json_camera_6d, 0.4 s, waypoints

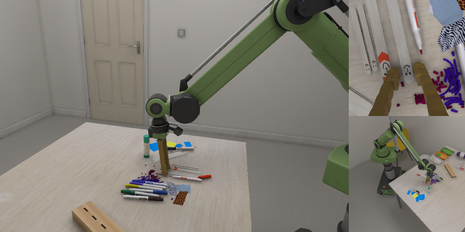R -34 204 986, 11 95 31, -23 32 -92, 23. Camera 1278, 3 -94 -34
{"arm": {"position": [-0.034, 0.204, 0.986], "rotation": [0.966, -0.026, -0.256, -0.234, 0.322, -0.917], "gripper": 0.023}}

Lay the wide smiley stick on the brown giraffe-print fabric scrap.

{"arm": {"position": [-0.034, 0.212, 0.989], "rotation": [0.967, -0.025, -0.255, -0.234, 0.322, -0.917], "gripper": 0.023}}
